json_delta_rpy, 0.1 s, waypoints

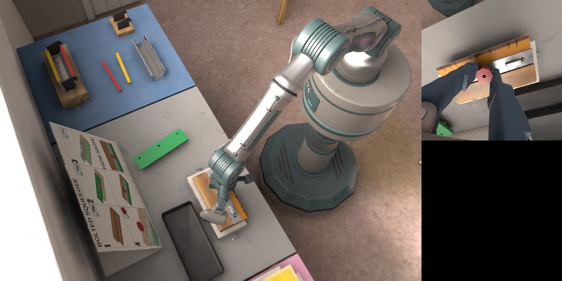R 560 400 912, 0 0 -100, 28 96 0, 28. Base. Camera 665 822 2111, -7 -46 -88, -99 12 1

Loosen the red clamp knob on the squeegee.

{"arm": {"position": {"x": -7.9, "y": 0.2, "z": 0.3}, "rotation": {"roll": 0.0, "pitch": 0.1, "yaw": 29.0}, "grip": 0.00}, "base": {"forward": -0.6, "left": -0.5, "turn_left": 0.0}}
